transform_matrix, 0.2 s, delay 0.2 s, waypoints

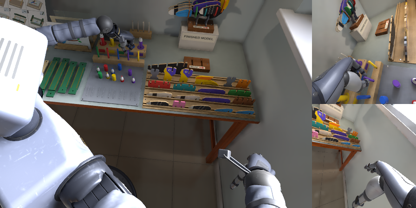R 436 -427 994, 0 0 -100, 100 0 0, 96, tips 15 -12 123, 21 106 124, 4 106 125, -13 107 122, -28 104 102. L 619 338 888, 0 0 -100, -100 10 0, 1, tips 15 -35 124, 16 -57 126, 6 -43 74, -10 -40 66, -21 -39 60. Base. Camera 79 -320 1649, 44 34 -83, 69 -72 6
right matrix: -0.001 1.000 0.000 0.436 1.000 0.001 0.001 -0.427 0.001 0.000 -1.000 0.994; gripper: 0.096; thumb: 0.015 -0.012 0.123; index: 0.021 0.106 0.124; middle: 0.004 0.106 0.125; ring: -0.013 0.107 0.122; little: -0.028 0.104 0.102
left matrix: -0.099 -0.995 0.001 0.619 -0.995 0.099 0.001 0.338 -0.002 -0.001 -1.000 0.888; gripper: 0.001; thumb: 0.015 -0.035 0.124; index: 0.016 -0.057 0.126; middle: 0.006 -0.043 0.074; ring: -0.010 -0.040 0.066; little: -0.021 -0.039 0.060
base: 0.000 0.000 0.000

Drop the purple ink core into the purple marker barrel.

right matrix: -0.001 1.000 0.000 0.437 1.000 0.001 0.001 -0.427 0.001 0.000 -1.000 0.994
left matrix: -0.088 -0.996 0.000 0.619 -0.996 0.088 0.001 0.339 -0.001 0.000 -1.000 0.898; gripper: 0.000; thumb: 0.015 -0.036 0.124; index: 0.016 -0.054 0.125; ring: -0.010 -0.040 0.065; little: -0.021 -0.039 0.059
base: 0.000 0.000 -0.001
